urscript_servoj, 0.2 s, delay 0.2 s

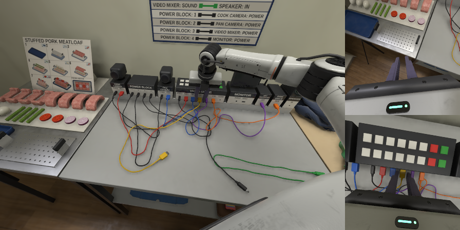R joints 85 48 -90 78 -106 78 61, 604 -362 70, 24 -13 -96, -49 -87 0, 28. L joints 91 86 -84 129 -106 74 45, 452 360 166, 50 0 -87, 0 -100 0, 20. Torso joints 392. Base. Head -22 45. Camera 146 -30 504, 66 -26 -71, -37 -93 0
servoj([1.4922, 0.8368, -1.5688, 1.3533, -1.8539, 1.3608, 1.0642]) # right
rq_move(200) # right
servoj([1.5888, 1.5022, -1.4625, 2.2502, -1.8544, 1.2866, 0.7829]) # left
rq_move(216) # left
set_torso([0.392])
set_base([0.000, 0.000, 0.0000])
set_head([-0.3770, 0.7841])

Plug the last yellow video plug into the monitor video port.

servoj([1.5308, 0.8694, -1.5659, 1.4515, -1.8436, 1.4135, 1.1184]) # right
servoj([1.5850, 1.5034, -1.4656, 2.2510, -1.8590, 1.2815, 0.7842]) # left
set_torso([0.394])
set_base([0.000, 0.000, -0.0001])
set_head([-0.3752, 0.7842])
